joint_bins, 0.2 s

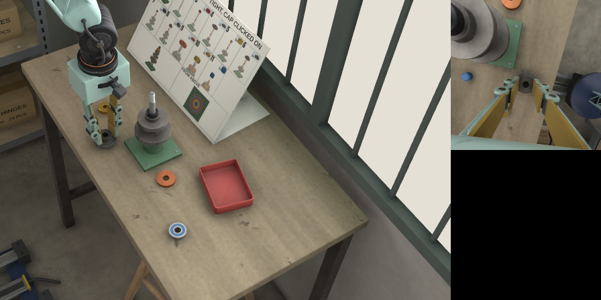R joints 14 46 110 0 24 -108, 741 -175 41, 0 0 -100, -100 -7 0, 34. Torso joints 161. Camera 309 -1225 1379, 39 49 -78, 84 -54 7

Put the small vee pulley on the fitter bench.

128 128 128 128 128 128 73 128
